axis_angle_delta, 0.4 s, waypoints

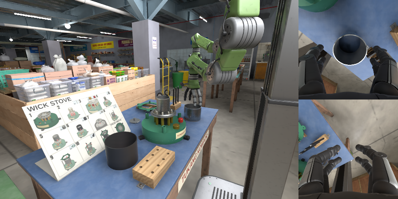R 382 -473 1058, 0 1 -100, -57 -82 0, 37, tips 18 -27 147, 18 26 147, -18 27 146, -18 -27 147. L 298 -100 887, 0 1 -100, 67 -74 -1, 125, tips 19 71 146, 18 -70 147, -18 -70 147, -18 70 147. Base. Camera 49 854 1186, 50 -82 -28, -86 -51 -4

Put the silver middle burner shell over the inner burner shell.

right position: 0.0 0.1 0.0; gripper: 3.8; thumb: 0.0 0.0 0.0; index: 0.0 0.0 0.0; middle: 0.0 -0.1 0.0; ring: 0.0 0.1 0.0
left position: -0.2 -0.9 -0.6; rotation: -0.84 0.32 -0.44 0.8; thumb: 0.0 -0.1 0.0; index: 0.0 0.0 0.0; middle: 0.0 0.0 0.0; ring: 0.0 0.0 0.0
base: 0.0 0.0 0.0
